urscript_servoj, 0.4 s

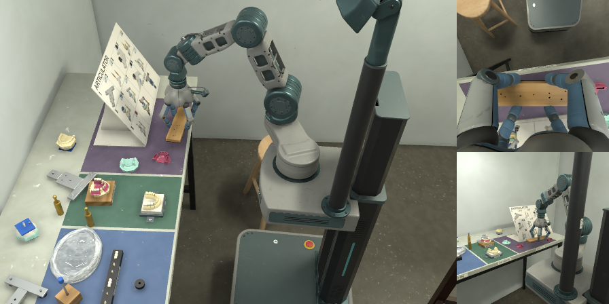R joints 68 -59 20 110 0 50 -49, 486 -208 59, 0 0 -100, 76 65 0, 72, tips 0 -45 156, 44 0 157, 0 46 157, -46 0 157. Torso joints 583. Base. Camera 191 1115 1221, 6 -71 -70, -99 -10 2
servoj([1.1799, -1.0300, 0.3537, 1.9187, -0.0033, 0.8705, -0.8565])
rq_move(140)
set_thumb([0.000, -0.045, 0.156])
set_index([0.044, 0.000, 0.157])
set_middle([0.000, 0.046, 0.157])
set_ring([-0.046, 0.000, 0.157])
set_torso([0.583])
set_base([0.000, 0.000, 0.0000])

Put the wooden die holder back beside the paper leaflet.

servoj([1.0639, -1.0589, 0.2407, 1.9649, -0.0017, 0.9343, -0.3774])
rq_move(164)
set_thumb([0.000, -0.023, 0.150])
set_index([0.012, 0.000, 0.145])
set_middle([0.000, 0.013, 0.145])
set_ring([-0.012, 0.000, 0.145])
set_base([0.000, 0.000, 0.0001])
